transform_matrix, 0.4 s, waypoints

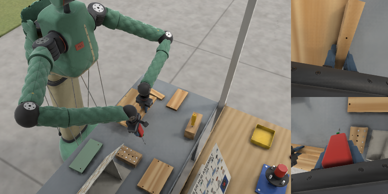R 724 -264 269, 11 27 -96, 26 -94 -23, 42. L 601 30 100, 2 1 -100, 100 -1 2, 18. Base. Camera 1258 -1173 1612, -34 62 -71, 87 49 2
right matrix: 0.959 0.261 0.114 0.724 0.223 -0.937 0.268 -0.264 0.177 -0.232 -0.957 0.269; gripper: 0.042
left matrix: 0.005 1.000 0.023 0.601 1.000 -0.005 0.005 0.030 0.005 0.023 -1.000 0.100; gripper: 0.018
base: 0.000 0.000 0.000

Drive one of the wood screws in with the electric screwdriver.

right matrix: 0.766 0.628 0.135 0.746 0.420 -0.649 0.634 -0.251 0.486 -0.429 -0.762 0.290; gripper: 0.032
left matrix: 0.107 0.981 0.163 0.608 0.991 -0.092 -0.100 0.029 -0.083 0.172 -0.982 0.168; gripper: 0.001
